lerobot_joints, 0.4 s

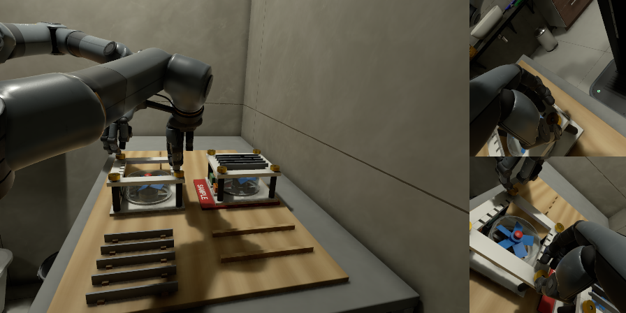R joints 62 40 -54 101 90 -67 -25, 533 44 953, 0 -1 -100, -2 100 -1, 22, tips 17 28 123, 25 66 123, 6 69 124, -13 40 63. L joints 52 93 -52 132 128 -64 -66, 388 186 952, 0 0 -100, 32 95 0, 30, tips 17 -24 123, 26 -71 124, 6 -70 124, -13 -41 67. Torso joints 634. Base. Camera 500 -567 1171, 26 92 -31, 97 -25 7
{"right_j1.pos": 62.3, "right_j2.pos": 39.9, "right_j3.pos": -54.2, "right_j4.pos": 101.5, "right_j5.pos": 89.5, "right_j6.pos": -67.4, "right_j7.pos": -25.0, "right_grip.pos": 23, "right_thumb_x.pos": 17.4, "right_thumb_y.pos": 28.4, "right_thumb_z.pos": 123.1, "right_index_x.pos": 25.3, "right_index_y.pos": 65.7, "right_index_z.pos": 123.3, "right_middle_x.pos": 5.6, "right_middle_y.pos": 68.8, "right_middle_z.pos": 124.0, "right_ring_x.pos": -13.2, "right_ring_y.pos": 40.5, "right_ring_z.pos": 63.3, "left_j1.pos": 51.5, "left_j2.pos": 93.0, "left_j3.pos": -52.2, "left_j4.pos": 132.1, "left_j5.pos": 127.7, "left_j6.pos": -63.7, "left_j7.pos": -66.1, "left_grip.pos": 31, "left_thumb_x.pos": 16.8, "left_thumb_y.pos": -23.9, "left_thumb_z.pos": 123.2, "left_index_x.pos": 25.7, "left_index_y.pos": -70.6, "left_index_z.pos": 124.2, "left_middle_x.pos": 5.6, "left_middle_y.pos": -70.3, "left_middle_z.pos": 124.4, "left_ring_x.pos": -13.1, "left_ring_y.pos": -40.6, "left_ring_z.pos": 66.6, "t1.pos": 633.7, "forward.pos": 0.0, "left.pos": 0.0, "turn_left.pos": 0.0}

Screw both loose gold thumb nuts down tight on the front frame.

{"right_j1.pos": 64.2, "right_j2.pos": 38.2, "right_j3.pos": -52.4, "right_j4.pos": 97.6, "right_j5.pos": 93.6, "right_j6.pos": -70.5, "right_j7.pos": -30.8, "right_grip.pos": 31, "right_thumb_x.pos": 17.3, "right_thumb_y.pos": 23.4, "right_thumb_z.pos": 123.1, "right_index_x.pos": 25.4, "right_index_y.pos": 69.9, "right_index_z.pos": 124.9, "right_middle_x.pos": 5.6, "right_middle_y.pos": 69.9, "right_middle_z.pos": 124.0, "right_ring_x.pos": -13.2, "right_ring_y.pos": 40.5, "right_ring_z.pos": 66.3, "left_j1.pos": 52.2, "left_j2.pos": 94.3, "left_j3.pos": -50.9, "left_j4.pos": 132.4, "left_j5.pos": 128.6, "left_j6.pos": -62.8, "left_j7.pos": -62.7, "left_grip.pos": 31, "left_thumb_x.pos": 16.9, "left_thumb_y.pos": -24.0, "left_thumb_z.pos": 123.2, "left_index_x.pos": 25.5, "left_index_y.pos": -70.4, "left_index_z.pos": 124.3, "left_middle_x.pos": 5.6, "left_middle_y.pos": -69.9, "left_middle_z.pos": 124.4, "left_ring_x.pos": -13.2, "left_ring_y.pos": -40.6, "left_ring_z.pos": 66.8, "t1.pos": 633.6, "forward.pos": 0.0, "left.pos": 0.0, "turn_left.pos": 0.0}
